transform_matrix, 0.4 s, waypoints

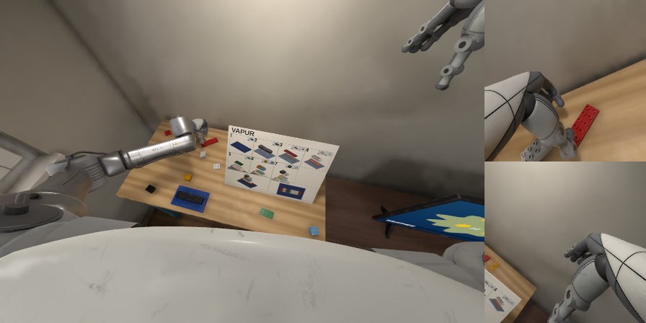R 510 -320 574, -1 -1 -100, 100 0 -1, 104, tips 9 -10 133, 25 112 135, 7 113 135, -11 113 131. L 671 256 54, 0 -12 -99, -100 -2 0, 27, tips 15 -20 122, 16 -81 124, 7 -47 81, -11 -44 71. Base. Head 6 60. Camera 151 6 765, 47 5 -88, 10 -100 0
right matrix: 0.000 1.000 -0.007 0.510 1.000 0.000 -0.014 -0.320 -0.015 -0.007 -1.000 0.574; gripper: 0.104; thumb: 0.009 -0.010 0.133; index: 0.025 0.112 0.135; middle: 0.007 0.113 0.135; ring: -0.011 0.113 0.131
left matrix: 0.023 -1.000 0.003 0.671 -0.993 -0.023 -0.117 0.256 0.117 0.000 -0.993 0.054; gripper: 0.027; thumb: 0.015 -0.020 0.122; index: 0.016 -0.081 0.124; middle: 0.007 -0.047 0.081; ring: -0.011 -0.044 0.071
base: 0.000 0.000 0.000
head: 0.098 1.050

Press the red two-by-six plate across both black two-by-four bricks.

right matrix: 0.000 1.000 -0.006 0.510 1.000 0.000 -0.015 -0.320 -0.015 -0.006 -1.000 0.574
left matrix: 0.469 -0.877 0.102 0.667 -0.858 -0.480 -0.185 0.246 0.211 -0.001 -0.977 0.050; thumb: 0.014 -0.020 0.122; index: 0.016 -0.081 0.123; ring: -0.011 -0.044 0.070
